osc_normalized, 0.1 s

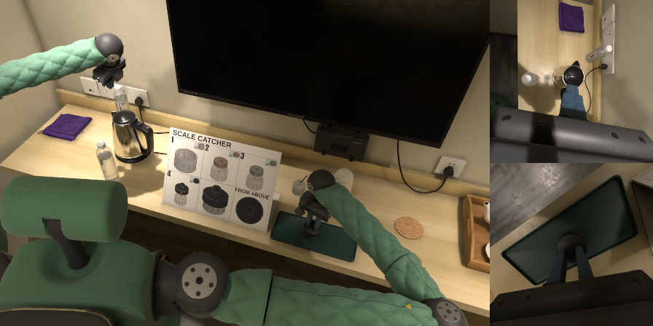R 468 -574 70, 0 0 -100, 60 80 0, 18. L 814 149 398, 36 28 -89, 85 -50 18, 0. Base. Camera -382 -350 1205, 71 1 -70, 2 -100 0

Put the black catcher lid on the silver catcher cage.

[0.000, -0.002, -0.002, -0.002, 0.005, -0.329, 1.00, 0.000, 0.000, 0.000, 0.000, 0.000, 0.000, 1.00, 0.000, 0.000, 0.000]
